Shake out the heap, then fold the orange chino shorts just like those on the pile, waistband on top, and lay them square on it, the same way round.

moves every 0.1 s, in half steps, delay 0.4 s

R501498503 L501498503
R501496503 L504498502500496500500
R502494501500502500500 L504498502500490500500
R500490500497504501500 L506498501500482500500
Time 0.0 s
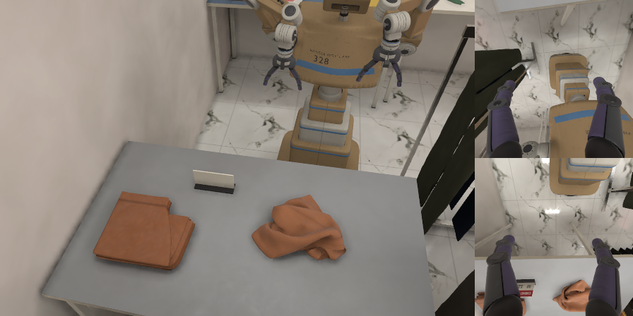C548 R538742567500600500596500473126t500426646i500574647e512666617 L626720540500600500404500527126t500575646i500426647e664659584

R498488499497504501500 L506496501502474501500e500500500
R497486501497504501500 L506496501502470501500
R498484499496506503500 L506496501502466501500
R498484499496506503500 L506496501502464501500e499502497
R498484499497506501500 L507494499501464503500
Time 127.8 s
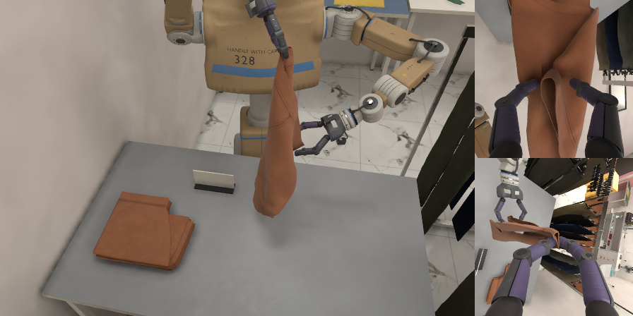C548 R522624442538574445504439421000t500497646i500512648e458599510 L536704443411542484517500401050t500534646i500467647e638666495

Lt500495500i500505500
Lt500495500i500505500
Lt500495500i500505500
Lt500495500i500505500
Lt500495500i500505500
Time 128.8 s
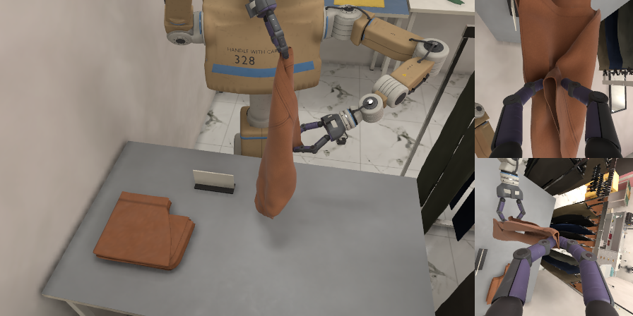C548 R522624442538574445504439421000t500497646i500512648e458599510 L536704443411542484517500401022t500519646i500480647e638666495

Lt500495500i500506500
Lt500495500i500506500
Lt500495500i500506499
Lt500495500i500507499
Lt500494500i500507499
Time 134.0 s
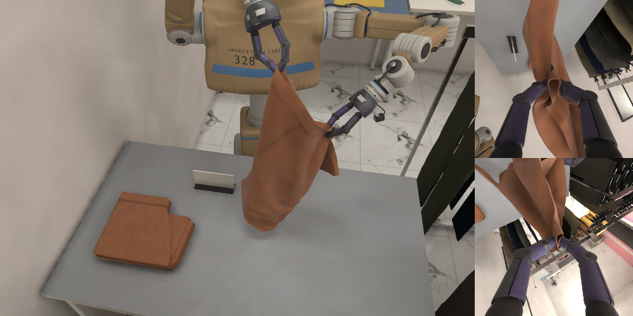C548 R518631437527577442581449470000t500497646i500511648e460598514 L559688440430566474513477404000t500508647i500491648e643647503

R495506502492476525500 L522474491494498486500
R495506502492476525500 L524474492494498486500
R496508503492474523500 L524474492493500487500
R495508502492474523500 L522474491491500486500
R496508500492474523500 L521474490491500486500
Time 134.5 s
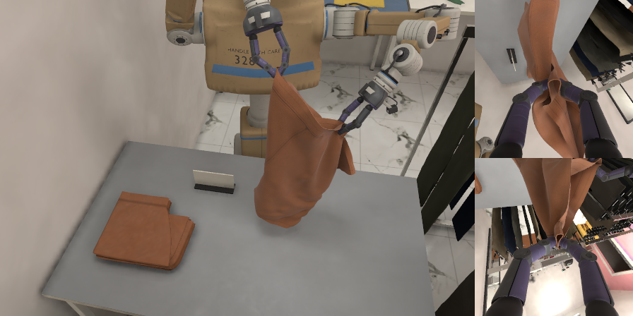C548 R517633436523578442594467494000t500497646i500511648e461598516 L566683437437572469510469406000t500508647i500491648e642642504

R495508502494474524500e515506492 L522474491494500486500
R496508503494474524500e514508489 L522474491494500486500
R496510503494474524500e514506491 L522472491491498486500
R496510503494476524500e513506496 L521472490491498486500
R497508505494476524500e513506496 L520472492493500487500
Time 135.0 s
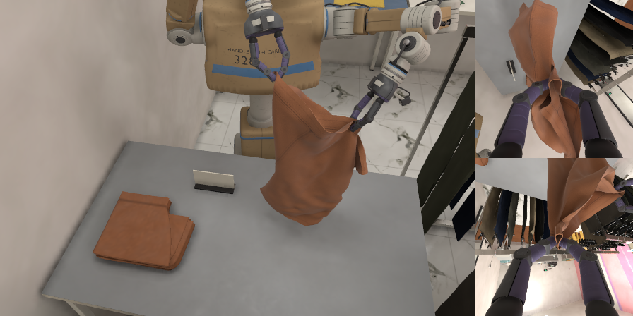C548 R516636435520579442598489518000t500497646i500511648e463598517 L573677434446577465507462408000t500508647i500491648e640637504

R497508505494474524500e513508496 L521472490494500486500
R496510503494474524500e513508493 L521472490494500486500e483470502
R496512503496472525500t500527482e513508493 L519470490491500486500e483466507
R498510504496472525500e513506496 L521470490491498486500e485468508
R497512505496474525500e514508494 L521470490491498486500e481470506
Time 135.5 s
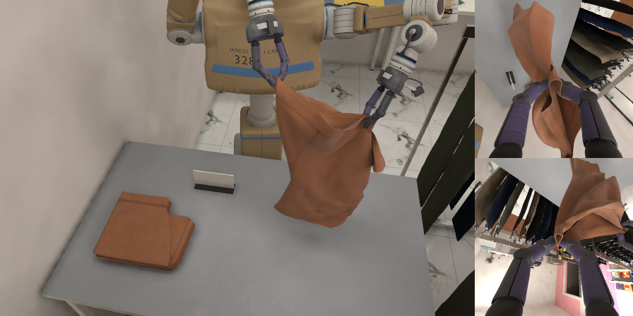C548 R516639435516580442591511539000t500497646i500511648e465598516 L580671431455580460503456410000t500508647i500491648e637631504

R499512506496474525500e514508494 L519470490493500487500e479468505
R498512504497474523500e513508496 L519470490493500487500
R498512504497474523500i500457471e514508494 L519468490491500486500
R500512504497474523500e514510491 L517468489492498485500
R502514505497472523500 L517468489492498485500
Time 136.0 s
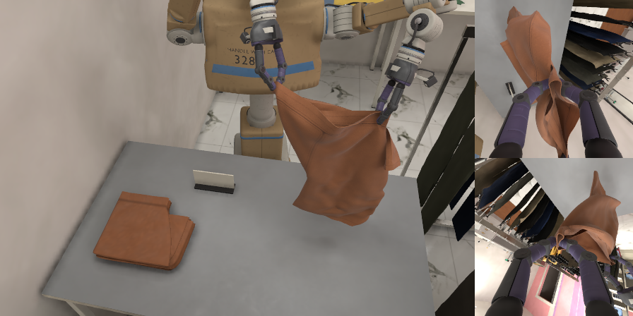C548 R516642435512581442575531559000t500497646i500511648e467599515 L586665428465582455498451413000t500508647i500491648e633623506

R500514504499474524500 L517468489493500487500e475472505
R500514504499474524500 L517468489493500487500e474472507
R502512505498474521500e515512492 L514468489493500487500
R502514505499476520500e513512489 L511470492493500487500
R500512504498482517500e513512489 L508474493494500490500
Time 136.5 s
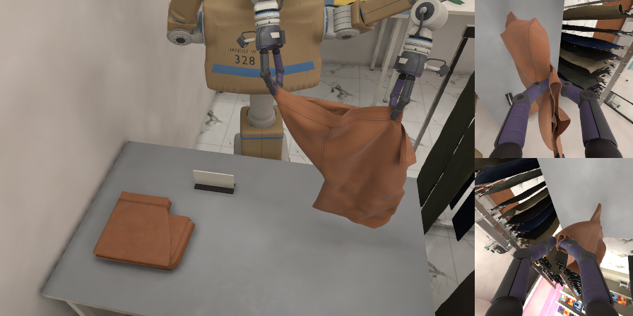C548 R517646435509581442551546573000t500497646i500511648e469600515 L592658424475583450492447416000t500508647i500491648e628617507

R500508504498486512500 L507480495495498493500
R497502505499492506500
L501494503
hold
R495498504
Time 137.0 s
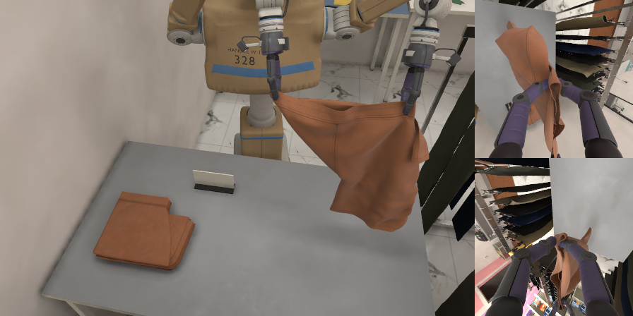C548 R518650435506582443525554580000t500498646i500511648e472602514 L596651420483582446486443419000t500508647i500491648e623611508

hold
hold
hold
hold
hold
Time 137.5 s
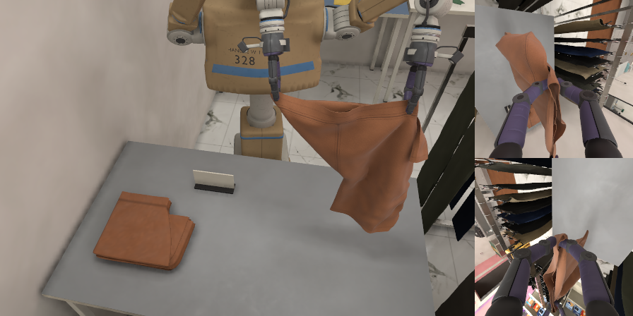C548 R519650436505582443521555581000t500498646i500511648e472602514 L597650420485582445486443419000t500508647i500491648e622611508

hold
hold
hold
hold
hold
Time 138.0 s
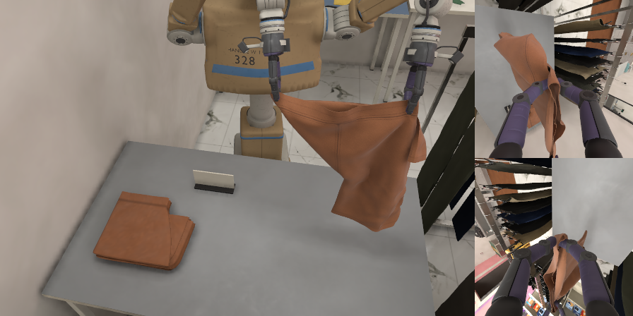C548 R519651436505582443521555581000t500498646i500511648e472602514 L597650420485582444486443419000t500508647i500491648e622611508

hold
hold
hold
hold
hold
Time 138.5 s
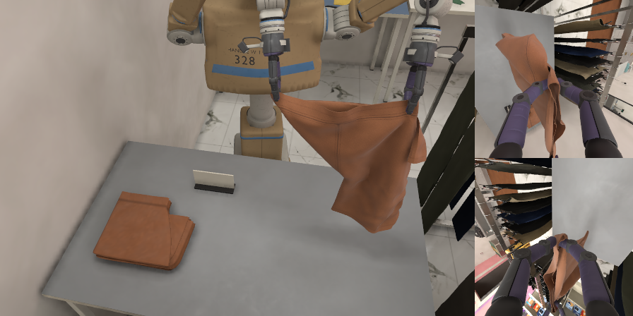C548 R519651436505582443521555581000t500498646i500511648e472602514 L597650420485582444486443419000t500508647i500491648e622611508

hold
hold
hold
hold
hold
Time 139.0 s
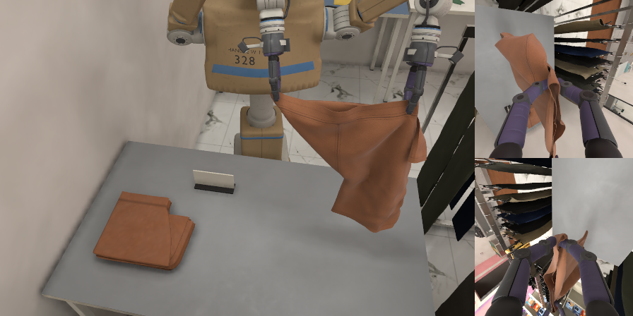C548 R519651436505582443521555581000t500498646i500511648e472602514 L597650420485582444486443419000t500508647i500491648e622611508

hold
hold
hold
L498494508502502505500t500473483i500540473
L498492512503502511500t500477487i500534479
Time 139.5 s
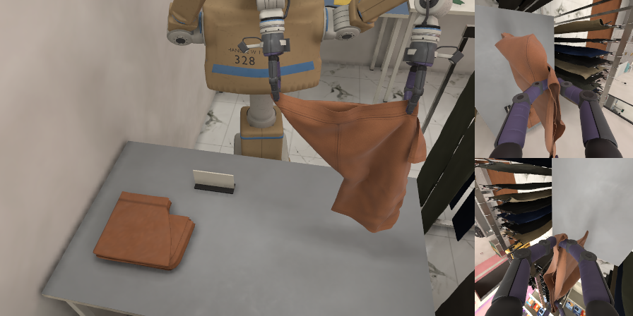C548 R519651436505582443521555581000t500498646i500511648e472602514 L597650420485582444486443419000t500508647i500491648e622611508

L501488516505504516500t500480489i500530483
L502488519508506520500t500482491i500527486
L502488522509506522500t500484492i500525487
L503488524509506525500t500485493i500523489
L502486522510506528500t500486493i500522489
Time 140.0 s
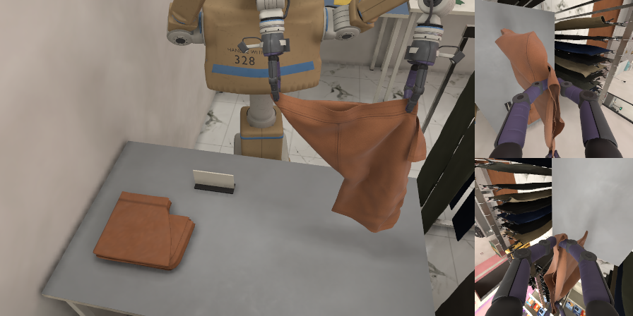C548 R519651436505582443521555581000t500498646i500511648e472602514 L597650421480582446488443419000t500508647i500491648e623611509

L502486522510506528500t500486494i500521490
L503488520510506528500t500487494
L503488520510506528500i500520490
L502488517510506528500t500488494e504506497
L502490517510506528500i500520491e504506497
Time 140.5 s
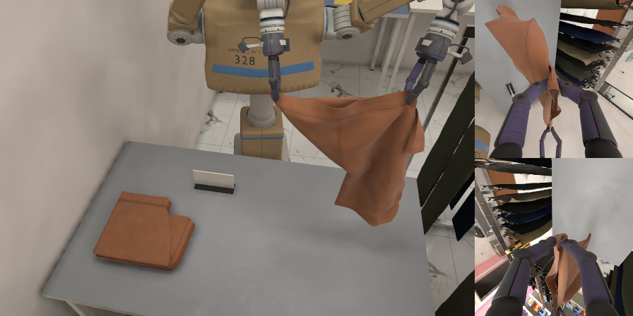C548 R519651436505582443521555581000t500498646i500511648e472602514 L597647425461580454495448415001t500508647i500491648e626613509

L502490517509506527500e500508491
L503490515508506524500t500488495i500519491e498510486
L504490513506504514500
L505492512
L508492511t500489495
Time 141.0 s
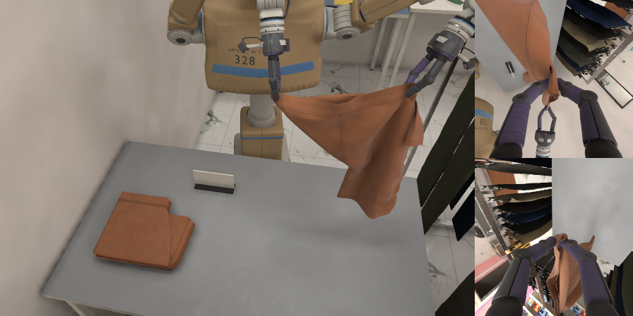C548 R519651436505582443521555581000t500498646i500511648e472602514 L598645429441571463502455411000t500508647i500491649e628615509

L513492509
L517492507
L516492504
L514492503
R496498503 L509494505
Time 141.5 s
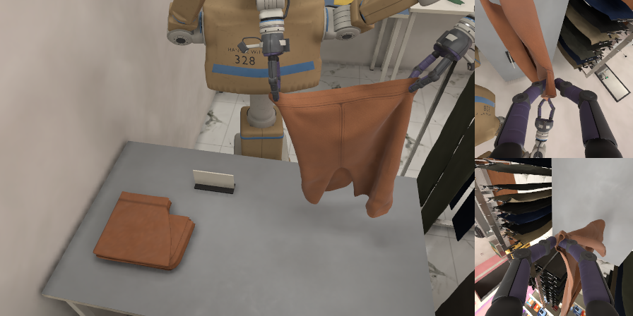C548 R519651436505582443521555581000t500498646i500511648e472602514 L601643431434567467504459409000t500507647i500491649e627615508

hold
hold
hold
L498498504
hold
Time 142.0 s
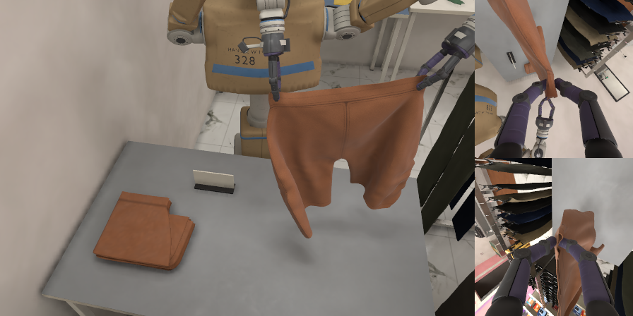C548 R519651435505582443521555581000t500498646i500511648e472602514 L605642431434567467504458409000t500507647i500491649e625614508

hold
hold
hold
hold
hold
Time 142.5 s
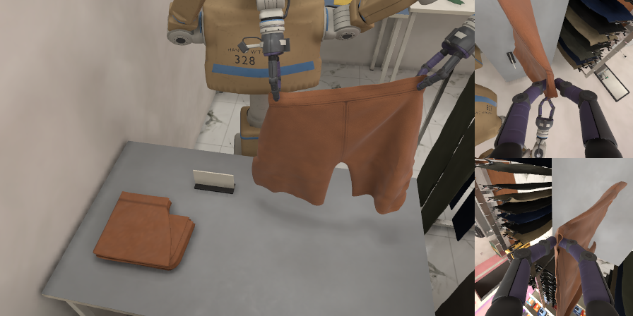C548 R519650436506582443521555581000t500498646i500511648e472602514 L605642431434567467504458409000t500507647i500491649e625614508

hold
hold
hold
hold
hold
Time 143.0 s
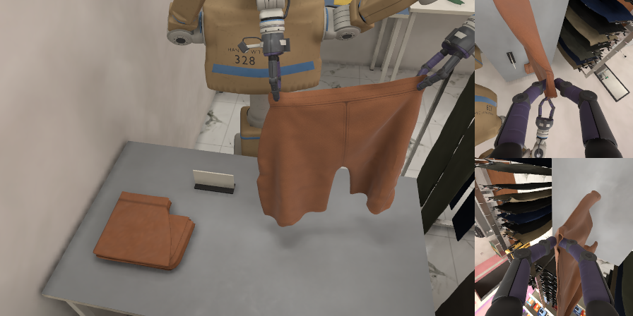C548 R519650436505582443521555581000t500498646i500511648e472602514 L605642431434567467504458409000t500507647i500491649e625614508

hold
hold
hold
hold
hold
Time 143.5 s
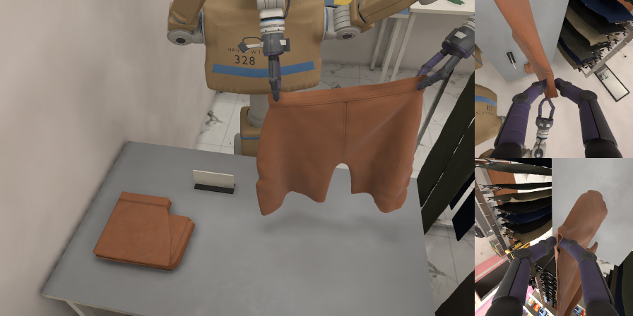C548 R519650436505582443521555581000t500498646i500511648e472602514 L605642431434567467504458409000t500507647i500491649e625614508

hold
hold
hold
hold
hold
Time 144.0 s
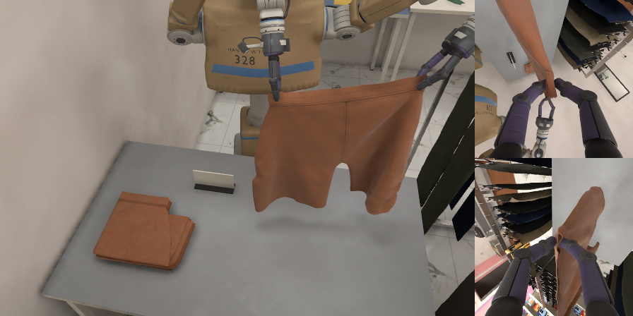C548 R519650436505582443521555581000t500498646i500511648e472602514 L605642431434567467504458409000t500507647i500491649e625614508

hold
hold
hold
hold
hold
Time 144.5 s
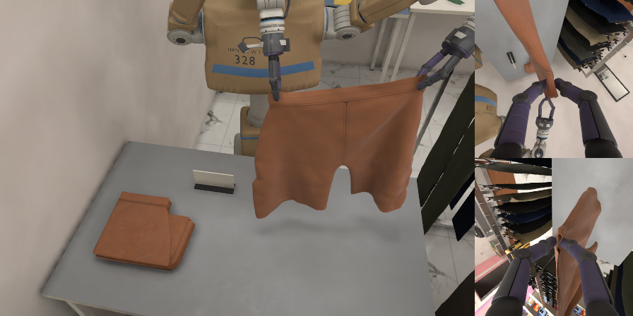C548 R519650436505582443521555581000t500498646i500511648e472602514 L605642431434567467504458409000t500507647i500491649e625614508

hold
hold
hold
hold
hold
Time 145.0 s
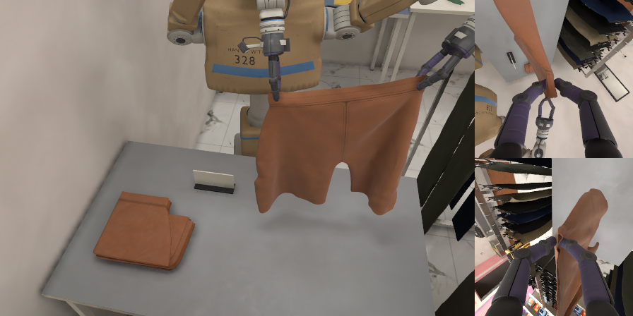C548 R519650436505582443521555581000t500498646i500511648e472602514 L605642431434567467504458409000t500507647i500491649e625614508

hold
hold
R490498502499500502500 L495500502497496496500t500486493i500523488
R488498498499498502500 L490502502496494491500t500478488i500534479
R485498494496496503500 L484504501494492486500t500472482i500543470
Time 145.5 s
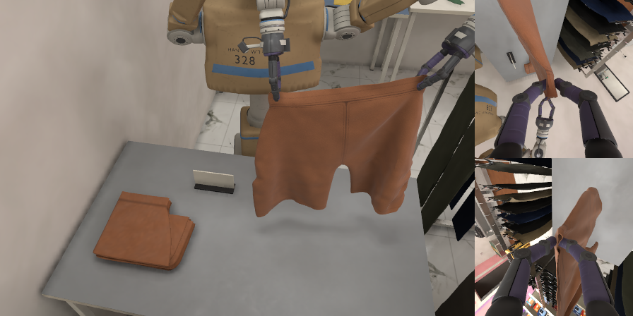C548 R519650436505582443521555581000t500498646i500511648e472602514 L605642431434567467504458409000t500507647i500491649e625614508

R481500493496494503500 L480508499492488480500i500543469
R480500492496494503500 L479510498491486478500t500472482
R480500492496494503500 L479510498490486477500
R479500489495492502500 L479508498488486476500
R479500489495492502500 L477508497487484473500
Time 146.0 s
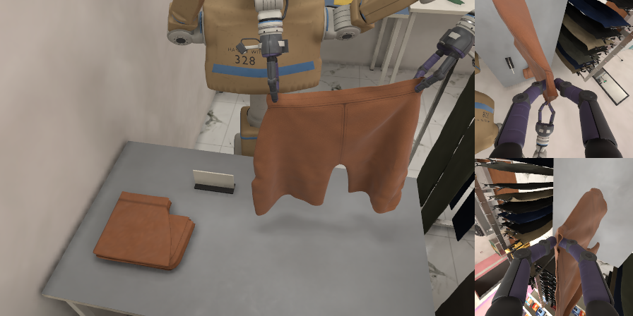C548 R517651434506581442519556580000t500498646i500511648e471602513 L603643430440570462504455411000t500507647i500491648e627614509

R479500489495492502500 L475508496489484474500
R480500490496494503500 L475510496491486475500
R480500490496494503500 L478510495490486477500
R481498488496492503500 L478510495488486476500
R480498490495492502500 L479508498488486476500
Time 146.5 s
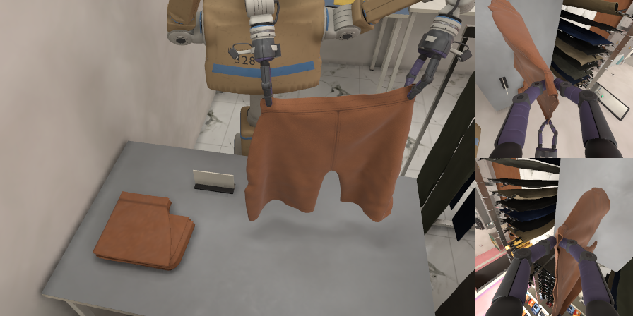C548 R513651431508579440512559579000t500498646i500511648e465601511 L599647428462577449505447416000t500507646i500491648e633616514

R481498493495494502500 L479508498491488478500
R485498494 L483506498493490483500
R489506499497496501500 L488512501495492488500
R494540512 L494544515497496494500
R497562523 L497564523
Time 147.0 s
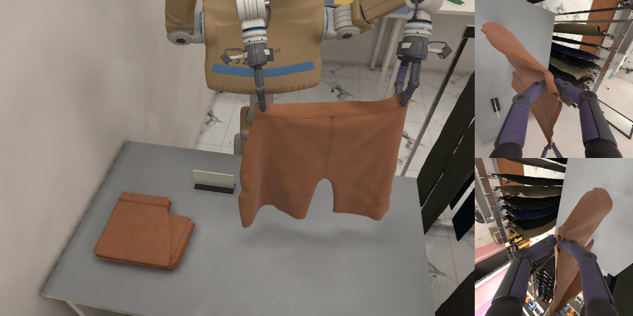C548 R509652427510577437506562578000t500498646i500511648e460600510 L594650426485577439503438421000t500507646i500491648e630614513

R496494503 L498494504
R497398471 L498398474e433442503
R493382469 L495382470
R494506508500500500500e498514478 L495498506499498497500
R498614539e452522450 L499612538
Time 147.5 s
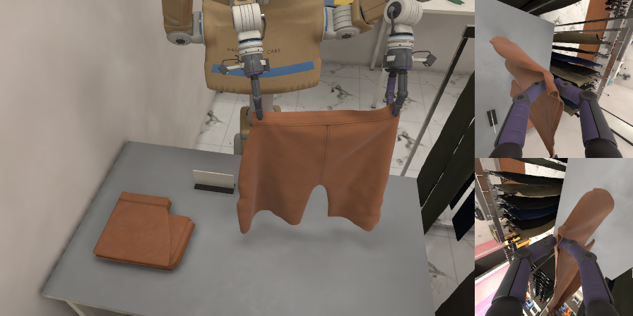C548 R508660428511577437504563577000t500498646i500511648e456601507 L593660428494576436502436423000t500507646i500491648e631615512

R501556521 L503560520
R499420479 L502426483
R494386472 L495388475
R492508512500500500500e496512482 L493506510
R495616540e445528449 L498616539
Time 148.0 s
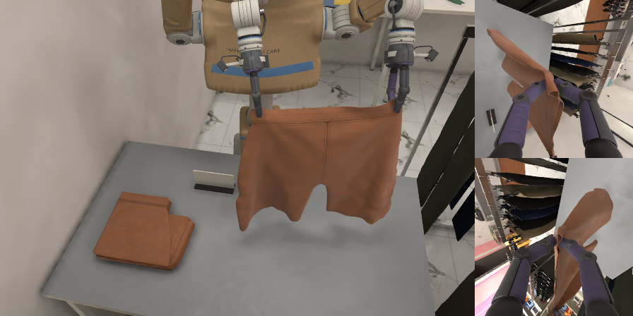C548 R508659428511577437504563578000t500498646i500511648e456603505 L592658427495577436502436423000t500507646i500491648e627611513

R501570525 L501576525
R501454489e522494514 L501458489
R495370466e571482546 L499372468e425444497
R494422486e544496520 L494422486
R496538521 L497540519
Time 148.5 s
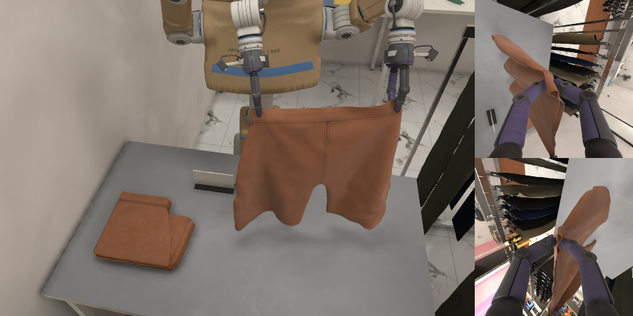C548 R507659428511577437504563578000t500498646i500511648e455604502 L592659427495577436502436423000t500506646i500491648e627612513

R497580528 L501582525
R500534513498498499500 L501536512
R499486502 L500488500499500502500
hold
R494492503
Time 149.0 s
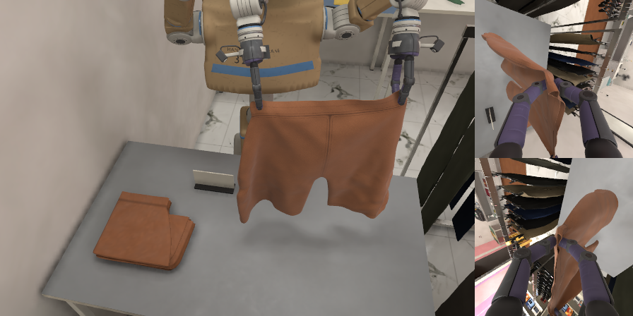C548 R507652426511577437504563578000t500498646i500511648e459603505 L592651426495577436502436423000t500507646i500491648e623608513

L498496504
hold
R498498504
hold
hold
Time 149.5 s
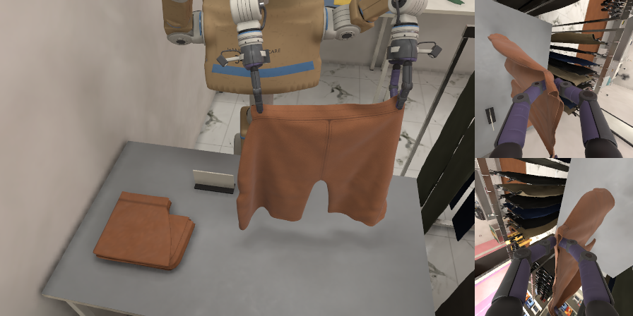C548 R508652426511577437504563577000t500498646i500511648e456604503 L592652425494577436502436423000t500507646i500491648e626610513

hold
hold
hold
hold
hold
